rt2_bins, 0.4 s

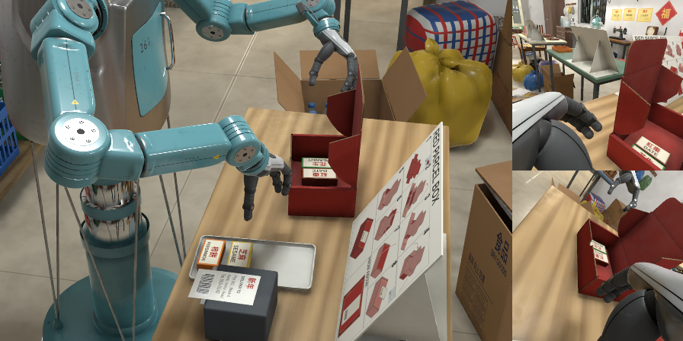R 428 -240 106, 1 0 -100, 43 90 0, 93, tips 15 -7 124, 21 101 125, 4 101 125. L 502 181 154, -22 -67 -71, -95 31 0, 68, tips 15 -5 124, 21 -88 125, 4 -88 125. Base. Camera 660 -1488 1020, -16 82 -55, 98 20 0

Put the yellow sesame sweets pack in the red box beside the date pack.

0 113 97 124 128 129 206 7 128 128 128 128 128 128 128 128 128 128 128 128 128 128 128 74 128 128 128 128 128 128 128 128 128 128 128 128
